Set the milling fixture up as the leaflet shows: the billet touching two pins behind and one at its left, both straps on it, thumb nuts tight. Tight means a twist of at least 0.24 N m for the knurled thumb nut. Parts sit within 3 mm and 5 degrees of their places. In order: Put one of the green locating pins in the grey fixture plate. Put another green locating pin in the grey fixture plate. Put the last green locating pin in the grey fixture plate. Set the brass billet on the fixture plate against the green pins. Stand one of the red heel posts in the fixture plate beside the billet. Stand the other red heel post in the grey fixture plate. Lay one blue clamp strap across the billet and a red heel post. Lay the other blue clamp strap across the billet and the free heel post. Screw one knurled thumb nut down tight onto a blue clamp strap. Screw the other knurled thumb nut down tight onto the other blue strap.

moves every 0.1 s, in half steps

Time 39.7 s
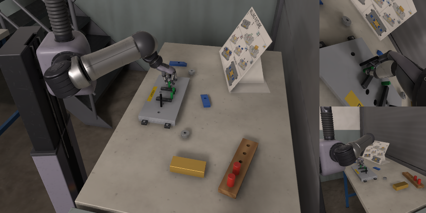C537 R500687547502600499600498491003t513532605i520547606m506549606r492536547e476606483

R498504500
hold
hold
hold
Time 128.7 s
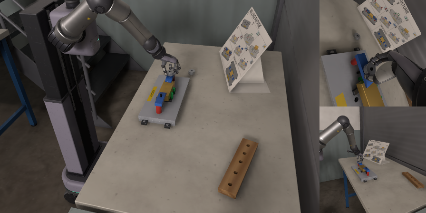C537 R501676552500600500598500521024t510520604i521557605m504558604r491536547e441577513

hold
R500498500
hold
hold
R501500502t508520494i497490497m501492497
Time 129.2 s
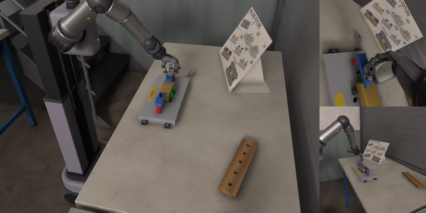C537 R501676552499600500597501526024t511520604i521557605m504557604r491536547e441577513

Rt501502500i500499500m500499500
Rt500499500i500501500m500501500
R499496503t500498500i500503500m499502500
R498482501t501497500i500504500m500504500
R498462501499500498500t501500500i500501500m500501500
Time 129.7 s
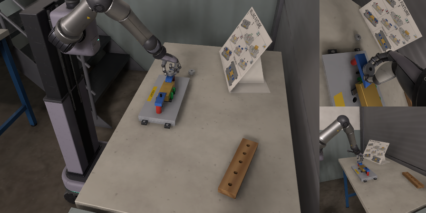C537 R502676552499600500597501525031t510517604i521561605m503560605r491536547e441576514

R498440501t501492499i500508500m500508500r500499502
R497426504t502492500i499508500m501508500r501498505
R497426504r501498506
R497434504t501497500i499503500r500499505
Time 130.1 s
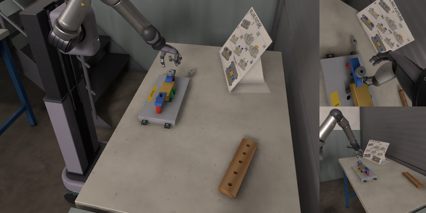C537 R501663552500600500597500526047t512509604i521569605m504569605r492534552e434566524

R499448503i499501500m501501500r500500504
R501460502
R500476500e484488559
R500488500e492494532
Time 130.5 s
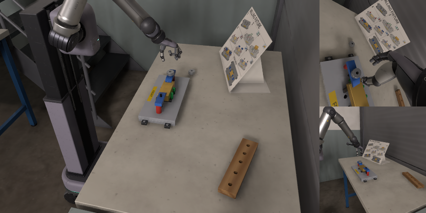C537 R501657552500600500597500525047t512509604i520569605m505569605r492534555e428560539

hold
hold
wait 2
R501502506500498500500
R502504512501496502500
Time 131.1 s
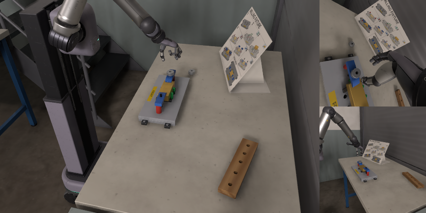C537 R501657552500600500597500526047t512509604i520569605m505569605r492534555e428560540

R502506521504494503500e511506499
R503510530505490504500e513510495
R503512539506488506500e518512491
R502518546507484510500e523516492
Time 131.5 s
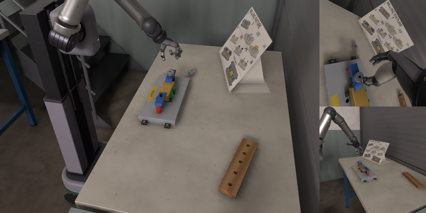C537 R502659557498600502595502531047t512509604i520569605m505569605r492534555e430562540

R500520552508482511500e528518492
R499522557508480511500e531522490
R498524560507480514500e535524488
R495528564506480515500e536528487
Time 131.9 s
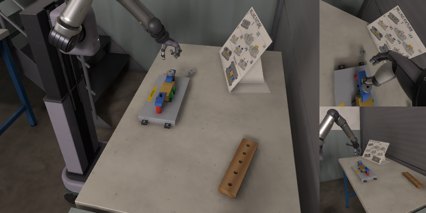C537 R502662566490599506591507541047t512509604i520569605m505569605r492534555e435565539

R494530562505480518500e539532488
R495530559502482517500e539536488
R497530554501484515500e541540487
R499530550499486514500e541542487
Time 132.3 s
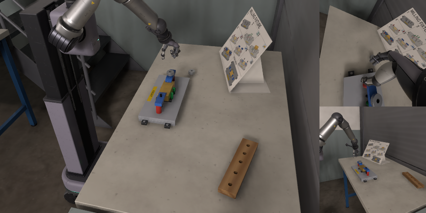C537 R500668576479598506585515551047t512509604i520569605m505569605r492534555e442571537

R506530545495488512500e541544487
R512528539494492510500e539546488
R520528533491496505500e537548489
R526526527491502500500e535550488
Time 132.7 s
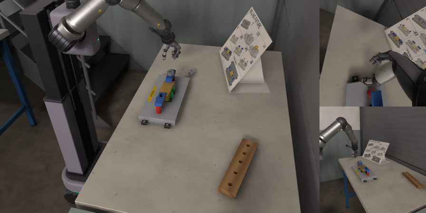C537 R501672582473596502580521555047t512509604i520569605m505569605r492534555e449579536

R535524522489506497500e531550490
R542520519491510491500e529550491
R549516515492514489500e528548492
R554512512492516484500e524546494
